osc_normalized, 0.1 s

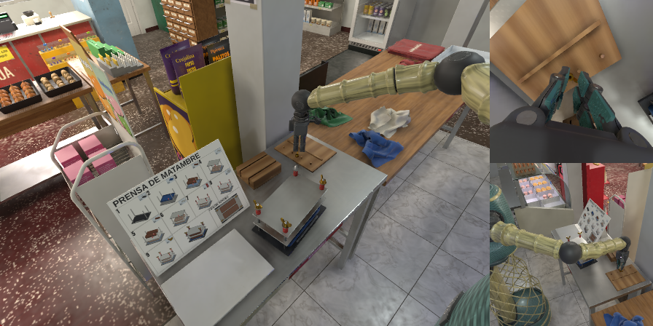R 858 -441 932, -1 0 -100, -64 77 1, 18. Base. Camera 275 301 1722, 59 -43 -69, -65 -76 -8

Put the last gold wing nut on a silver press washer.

[0.003, -0.002, -0.008, 0.001, 0.001, 0.172, 0.76, 0.000, 0.000, 0.000]
